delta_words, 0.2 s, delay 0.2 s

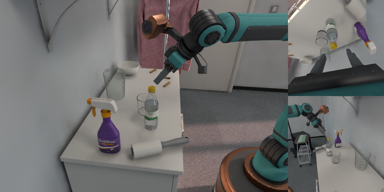R 66 295 644, -52 81 25, -45 -1 -89, 65. Camera 1413, 0 51 86, 100 0 0

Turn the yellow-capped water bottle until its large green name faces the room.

R right 9 down 1 away 5 cw 1 tipright 1
